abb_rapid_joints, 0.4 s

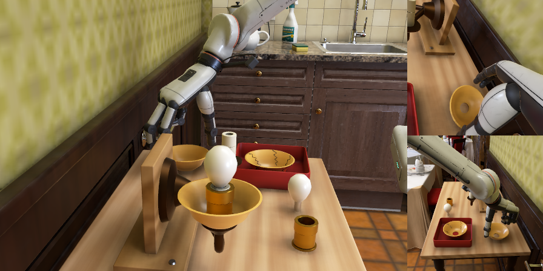R joints -12 29 98 37 36 -85, 675 233 59, 0 0 -100, 62 78 0, 126, tips 21 -7 177, 33 140 178, 8 140 178, -14 57 94, -30 56 84. Torso joints 456. Camera 332 1119 413, 30 -90 -33, -95 -32 1
MoveAbsJ [-11.9,29.1,97.7,37.4,36.4,-85.0], vmax, fine, tool0;
g_MoveTo 125.7;
Set_thumb [21.5,-6.8,177.1];
Set_index [33.5,140.2,178.0];
Set_middle [8.5,140.2,177.8];
Set_ring [-13.7,56.8,93.8];
Set_little [-30.0,55.6,84.3];
Set_torso [456.4];

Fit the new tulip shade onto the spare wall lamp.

MoveAbsJ [-11.9,30.5,98.3,40.3,34.8,-87.4], vmax, fine, tool0;
g_MoveTo 125.9;
Set_index [33.4,140.5,178.0];
Set_middle [8.4,140.3,177.8];
Set_ring [-13.7,56.8,93.7];
Set_little [-30.4,55.4,84.3];
